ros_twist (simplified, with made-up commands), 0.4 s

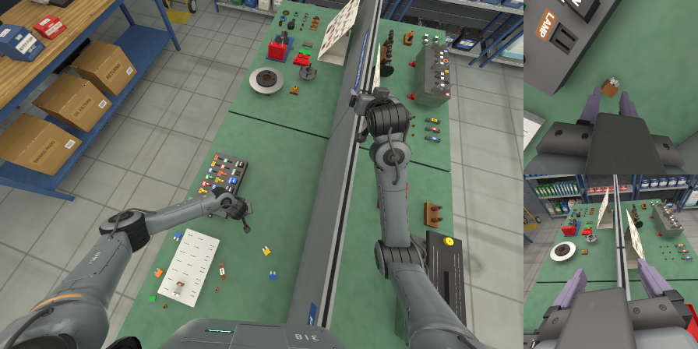R 684 -314 512, 85 -19 -49, -16 -98 9, 94. L 374 97 61, 14 -4 -99, 23 -97 7, 36. Base. Camera 216 3 974, 36 2 -93, 6 -100 0

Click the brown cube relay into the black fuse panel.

right_twist: {linear: {x: 0.000, y: 0.000, z: 0.000}, angular: {x: 0.00, y: 0.00, z: 0.00}}
right_gripper: {position: 0.094}
left_twist: {linear: {x: -0.006, y: 0.000, z: 0.006}, angular: {x: -0.49, y: -0.29, z: 1.57}}
left_gripper: {position: 0.036}
cmd_vel: {linear: {x: 0.000, y: 0.000}, angular: {z: 0.000}}
